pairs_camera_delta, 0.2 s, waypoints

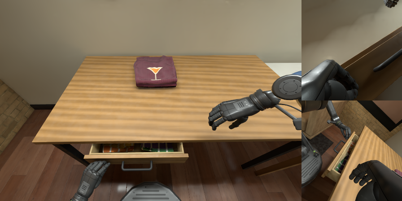R 284 103 484, 0 65 76, -100 0 0, 54, tips 15 12 125, 21 81 125, 4 81 126, -12 81 122, -28 83 109. L -216 319 602, 33 -24 92, -22 92 31, 0, tips 15 -42 124, 21 -51 126, 5 -49 124, -11 -45 119, -27 -51 109. Base. Head 0 46. Camera 1376, 0 -66 -75

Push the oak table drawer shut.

R: position x=+0 y=+0 z=+1 rotation rx=-0.1 ry=+0.0 rz=+0.0 grip=+1 thumb thumb_x=+0 thumb_y=+0 thumb_z=-1 index index_x=+0 index_y=+0 index_z=+0 middle middle_x=-1 middle_y=+1 middle_z=-1 ring ring_x=+0 ring_y=+0 ring_z=+0 little little_x=+0 little_y=+0 little_z=+0 | L: position x=+1 y=-14 z=+16 rotation rx=-0.4 ry=+0.5 rz=+0.3 thumb thumb_x=+1 thumb_y=-4 thumb_z=-1 index index_x=+0 index_y=+2 index_z=-1 middle middle_x=-1 middle_y=-1 middle_z=+1 ring ring_x=-1 ring_y=-6 ring_z=+3 little little_x=-1 little_y=-1 little_z=+0 | base forward=+0 left=+0 turn_left=+0.0
